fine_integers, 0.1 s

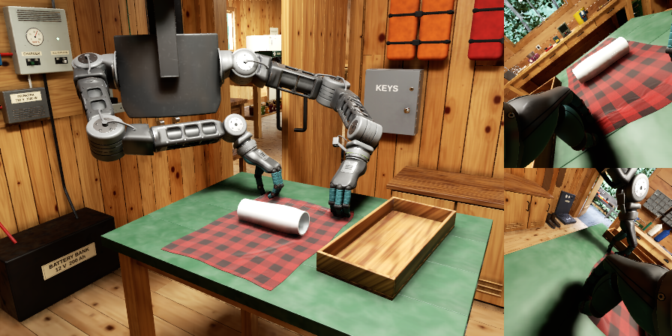R 326 268 15, 1 1 -100, 58 82 1, 18, tips 15 27 125, 21 60 126, 4 60 125, -12 60 122. L 508 420 15, 0 0 -100, -68 73 0, 20, tips 16 -26 125, 21 -62 125, 4 -61 125, -12 -58 122. Base. Camera 1425 10 446, -94 18 -30, 19 98 -3
32601,26804,1542,9483,29941,241,1819,1470,2686,12485,2080,6008,12593,409,6003,12539,-1243,6041,12183,50830,42026,1481,11500,-29194,59,1998,1553,-2635,12458,2122,-6193,12500,397,-6073,12499,-1227,-5843,12207,0,0,0

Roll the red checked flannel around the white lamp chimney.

32746,26789,1038,9502,29913,169,693,1476,3375,12478,2081,5303,12593,409,5501,12538,-1242,5490,12182,50863,41663,1080,11500,-29176,87,1155,1549,-3240,12405,2121,-5845,12498,397,-5617,12498,-1227,-5241,12156,11,-11,0
